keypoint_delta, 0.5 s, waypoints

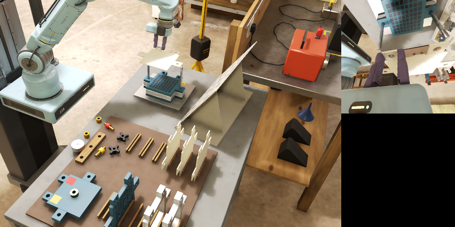R -6 729 1252, -9 98 -19, 91 0 -42, 27. Base. Camera 962, 3 66 75, 100 -4 0

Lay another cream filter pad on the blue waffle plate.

R522530547524499489477499511 B500500500
